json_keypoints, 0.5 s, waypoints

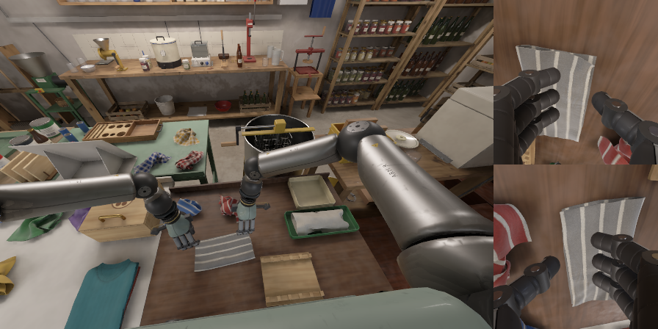R 431 -21 87, -19 17 -97, -98 -13 17, 32, tips 0 -25 145, 23 24 146, 0 24 146, -23 24 146. L 401 186 91, -14 -23 -96, 98 12 -17, 32, tips 0 26 145, 23 -24 147, 0 -24 146, -23 -24 147. Base. Camera 135 -7 776, 68 -8 -73, -11 -99 0
{"right": {"points": [453.5, -42.0, 203.2, 455.9, -17.8, 82.9, 405.3, -24.4, 91.6], "thumb": [0.0, -25.2, 144.7], "index": [23.0, 23.6, 146.3], "middle": [0.0, 24.2, 146.2], "ring": [-23.0, 24.0, 146.5]}, "left": {"points": [418.4, 213.0, 206.8, 426.5, 189.1, 86.7, 375.8, 182.9, 95.7], "thumb": [0.0, 25.5, 144.8], "index": [23.0, -23.8, 146.5], "middle": [0.0, -24.1, 146.5], "ring": [-23.0, -23.7, 146.6]}, "base": [0.0, 0.0, 0.000]}

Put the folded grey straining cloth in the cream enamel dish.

{"right": {"points": [412.8, -38.7, 205.0, 433.6, -41.5, 82.9, 378.6, -14.3, 88.5], "thumb": [0.0, -30.2, 144.6], "index": [23.0, 28.6, 146.3], "middle": [0.0, 29.2, 146.2], "ring": [-23.0, 29.0, 146.5]}, "left": {"points": [418.7, 213.8, 206.8, 426.8, 189.9, 86.6, 375.9, 183.7, 95.7], "thumb": [0.0, 25.7, 144.8], "index": [23.0, -23.6, 146.4], "middle": [0.0, -24.2, 146.4], "ring": [-23.0, -23.8, 146.6]}, "base": [0.2, -0.1, 0.000]}
